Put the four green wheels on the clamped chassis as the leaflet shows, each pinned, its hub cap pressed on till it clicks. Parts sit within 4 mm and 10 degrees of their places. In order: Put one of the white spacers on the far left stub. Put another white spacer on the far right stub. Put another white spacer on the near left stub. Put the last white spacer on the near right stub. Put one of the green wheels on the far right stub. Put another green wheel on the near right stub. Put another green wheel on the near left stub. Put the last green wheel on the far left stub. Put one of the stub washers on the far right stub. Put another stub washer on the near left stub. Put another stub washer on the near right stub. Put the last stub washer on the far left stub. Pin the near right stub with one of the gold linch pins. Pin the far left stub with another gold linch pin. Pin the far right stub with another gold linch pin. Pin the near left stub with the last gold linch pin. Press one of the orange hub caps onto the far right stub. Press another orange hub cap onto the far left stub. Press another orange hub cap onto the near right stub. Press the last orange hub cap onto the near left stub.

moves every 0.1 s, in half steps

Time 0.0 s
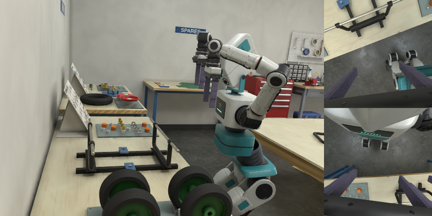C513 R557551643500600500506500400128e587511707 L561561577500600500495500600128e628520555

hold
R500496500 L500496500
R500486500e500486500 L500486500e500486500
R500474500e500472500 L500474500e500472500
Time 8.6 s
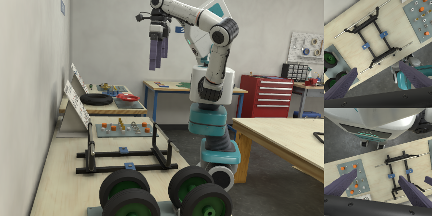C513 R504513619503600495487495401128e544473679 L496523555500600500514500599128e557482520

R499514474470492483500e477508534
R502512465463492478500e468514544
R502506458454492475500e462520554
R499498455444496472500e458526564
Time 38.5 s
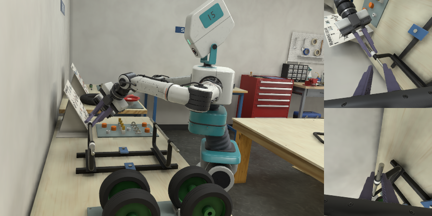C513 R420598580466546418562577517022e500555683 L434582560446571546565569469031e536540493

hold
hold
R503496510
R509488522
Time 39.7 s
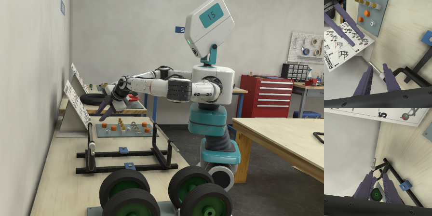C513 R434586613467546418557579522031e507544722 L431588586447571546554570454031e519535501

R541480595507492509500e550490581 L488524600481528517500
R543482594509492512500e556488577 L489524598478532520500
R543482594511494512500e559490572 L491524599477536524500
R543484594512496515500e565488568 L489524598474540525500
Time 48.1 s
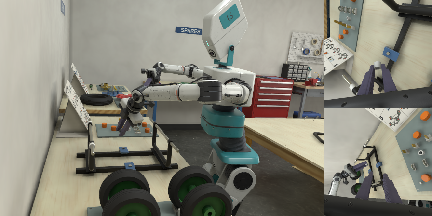C513 R480570660472554421522584550031e559540757 L460602569465580549562559448021e546535500

L527492397529454459500e551512466
L534496399528456461500e552514468
L542498401527462463500e552508473
L547498404524466465500
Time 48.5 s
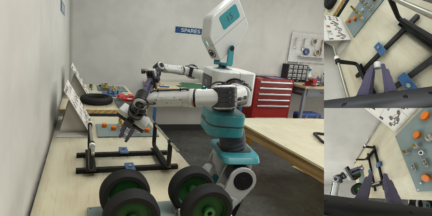C513 R480571660472554421523584550031e559541757 L468601547471578556588544484021e558537493

L553498408521470469500
L562502414519472472500
L569502418516476474500
L574500421515482476500
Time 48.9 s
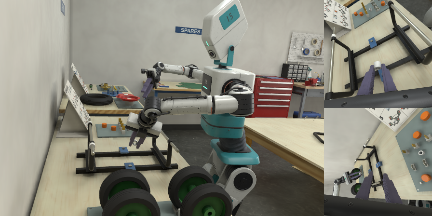C513 R480570660472554421522584550031e559541757 L482600528475575561596526508021e572540488

L578500426512484480500
L583502429511486481500
L586502433510488483500
L586500435508492486500
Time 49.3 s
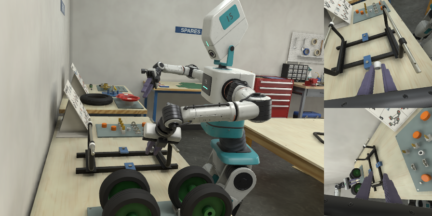C513 R480570660472554421522584550031e559541757 L500600512478572565597512521021e586543486

L589500439506492487500
L592500441506494487500
L588498448505494489500
L579498455502496492500
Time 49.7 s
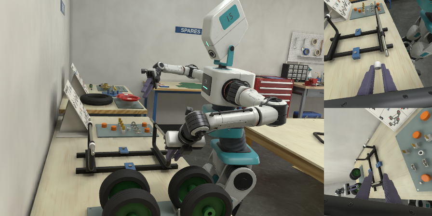C513 R480570660472554421523584550031e559541757 L520600500480571567596503526021e600546486

L563498466503498495500
L543498479503498495500
L523500497
L505500515
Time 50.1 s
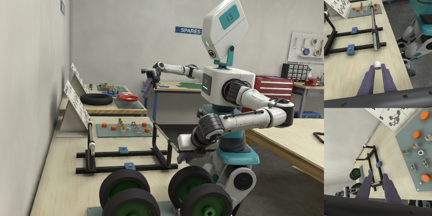C513 R480570660472554421523584550031e559541757 L528600497481571568596500528021e607547487

L496500518
L497500510e499508502
hold
hold
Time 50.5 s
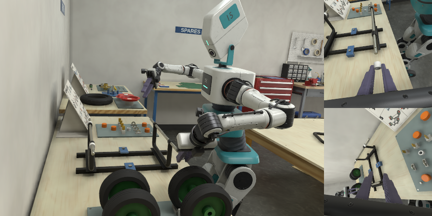C513 R480570660472554421523584550031e559540757 L527600499481571568596500527021e607548487

hold
hold
L494496513
L491494527
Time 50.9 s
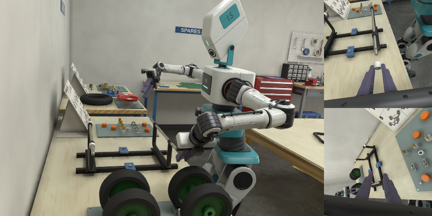C513 R480570660472554421523584550031e559540757 L527599500481571568596500527021e607548487

L490496531
L490496529
L492498525
L494500522
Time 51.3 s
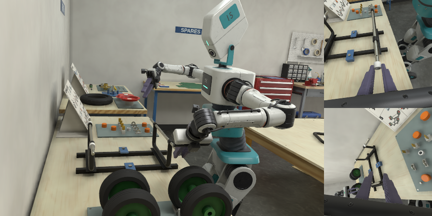C513 R480570660472554421523584550031e559540757 L525599507481571568596500527021e608548487

L495500523
L491500530
L487500544
L486500554
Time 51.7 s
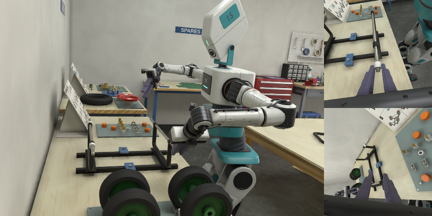C513 R480570660472554421523584550031e559540757 L523599515481571568596500527021e608548488

L483500558
L483498555
L487498544
L490500531
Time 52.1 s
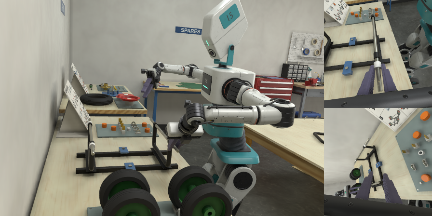C513 R480570660472554421523584550031e559540757 L520599525481571568596500527021e607547487

L493500524
L494500517
hold
hold
hold
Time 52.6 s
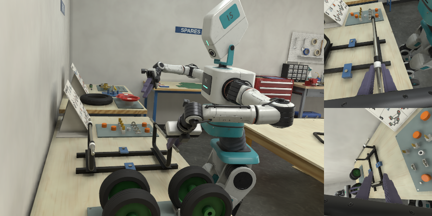C513 R480570660472554421522584550031e559540757 L519599528481571568596500527021e607547487

L499500502500500500540
L499500502500500500540
L499500502500500500540
L499500502500500500540
L499500502500500500540
L500500500500500500524
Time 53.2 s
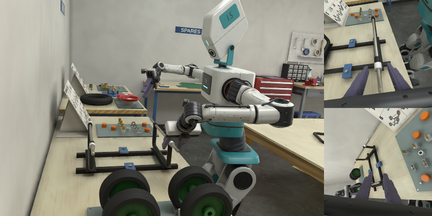C513 R480570660472554421523584550031e559540757 L518599529481571568596500527061e606547487

hold
hold
R499502502 L501498498
R493516503504498505500 L506486487
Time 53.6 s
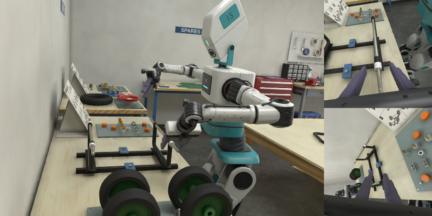C513 R480571660472554421522584550031e559540757 L519599529481571568596500527071e606547487

R484532507509496512500 L505474473500498500500
R473552509517492522500 L497464456499490495500
R467566512525488532500 L484458441498482487500
R467566512530486539500 L469458427496468479500
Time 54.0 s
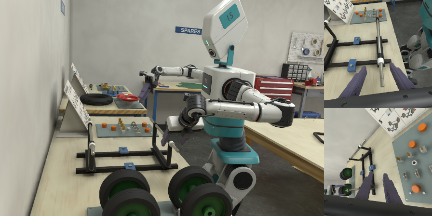C513 R474581662468559426506579561031e557541756 L518591519479572566594496534071e606546487

R469560512535484542500 L459460417493454473500
R472554511538482542500 L454468418490450475500
R475550510539480540500 L447480421487450478500
R477550511539480540500 L438490420483452482500
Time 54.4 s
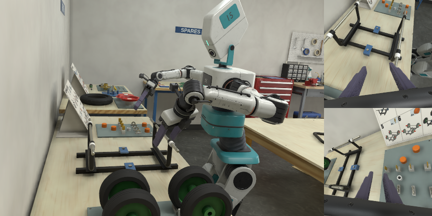C513 R468594664458566438474556578031e553543755 L508584501472581552573483566071e598543486

R473548509540482538500 L432494419481458486500
R472554511541480537500e474500489 L432498423482468491500
R470562510542480535500 L434504432486478496500
R469566509536482529500 L448504447489486498500
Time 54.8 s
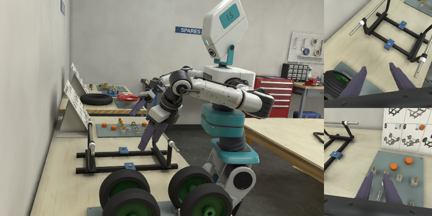C513 R462606666447570452449519584031e548543753 L493583485468588535553487583071e585540486

R471568508530486520500 L465502465494492499500
R481556507519492514500 L483502482
R493538503510496506500
R499518502 L500500500
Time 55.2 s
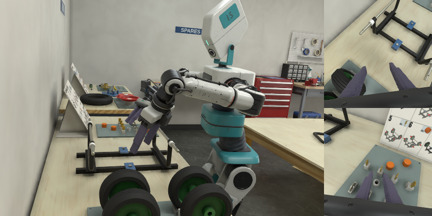C513 R458618667443571459442500581031e543547750 L489583480467589531550488586071e579539486

hold
hold
R500500500
R500502500
R500514500
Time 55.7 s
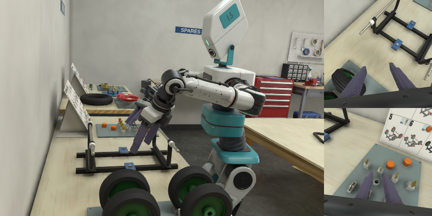C513 R458619667443571459442500581031e543548750 L489583480467589531550489586071e579539486

R499524497
R499530497
R500528500
R502524501
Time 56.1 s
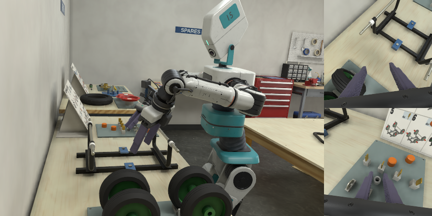C513 R458625667443571459442500581031e542550749 L489583480467589531550489586071e579539486

R501516498
hold
hold
R499500502
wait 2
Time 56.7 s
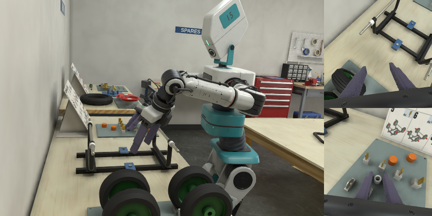C513 R458627667443571459442500581031e541551748 L489583480467589531550489586071e579539486

hold
R500500500500500500469
hold
hold
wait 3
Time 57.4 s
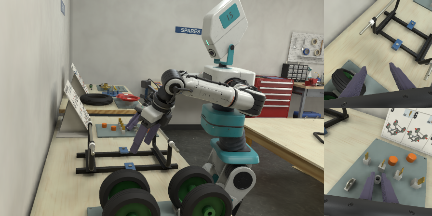C513 R458627667443571459442500581020e541551748 L489583480467589531550489586071e579539486

R500490500
R500476500
R506466494495504497500
R517466487488508488500
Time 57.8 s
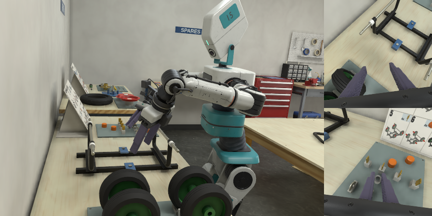C513 R458622667443571458443502582020e542549749 L489583480467589531550489586071e579539486

R527470479480516479500
R534468471472522469500
R535470470466526463500
R535472470464530459500
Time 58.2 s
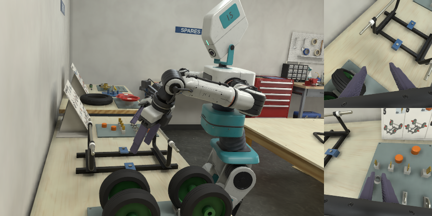C513 R466615660453574451464534587020e543547750 L489583480467589531550489586071e579539486

R531474472462532458500
R529478476462532458500
R526480476462532458500e505496503
R526478476463532457500e505496503
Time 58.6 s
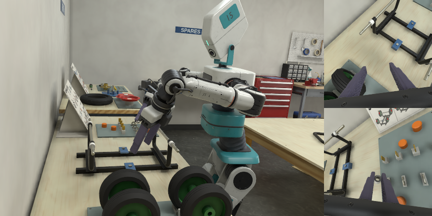C513 R472610655463572441501564577020e545546751 L489583480467589531550489586071e579539486

R526476476464530455500e505498503
R526476476464530455500e507498504
R526478476465532453500
R528478473467530450500
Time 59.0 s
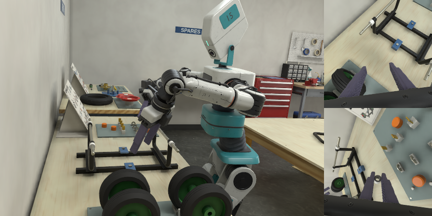C513 R478605649472566430543574552020e546546752 L489583480467589531550489586071e579539486

R530478467471528447500
R530478458474528447500
R531482449481526451500
R534484441486520458500
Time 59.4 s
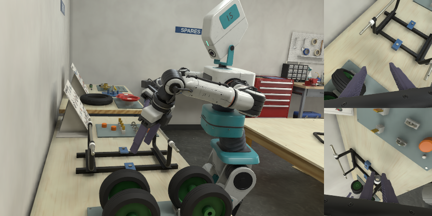C513 R484601641481562424574560530020e544546750 L489583480467589531550489586071e579539486

R527490444492512471500e468490480
R517496457497506486500e473488483
R509498473498502496500
hold
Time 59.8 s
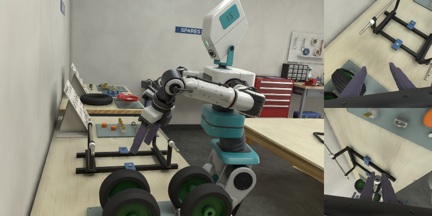C513 R489599631484561423584550523020e538544747 L489584480467589531550489586071e579539486

R501500498
hold
hold
R506498487
R509496473
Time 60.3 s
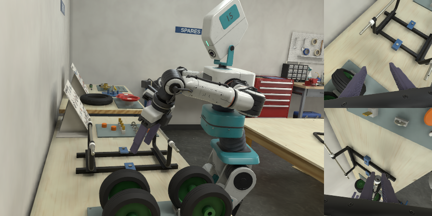C513 R489599630484561422584550523020e537544746 L489583480467589531550489586071e579539486

R510496469
R510498469
R508498475
R506500478
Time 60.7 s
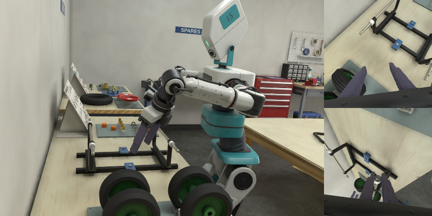C513 R491598624484561422583550523020e533543743 L489583480467589531550489586071e579539486

R507500476
R509500470e480488483
R512500458e469486470
R514500446e463488461 Le502494501
